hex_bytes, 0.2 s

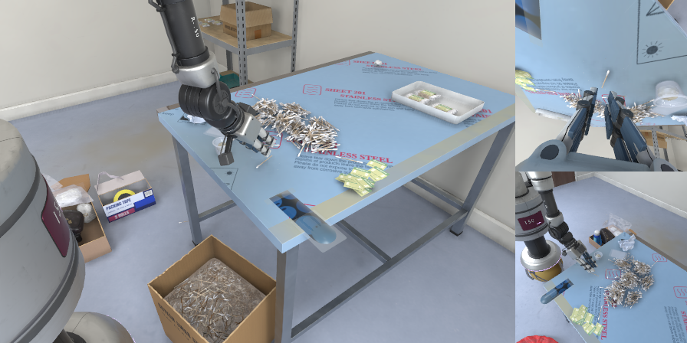R 3 444 706, 40 73 55, -81 0 59, 22. Camera 1157, -1 60 80, 100 2 0

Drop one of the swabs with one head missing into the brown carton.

82780782980A80180AD0B
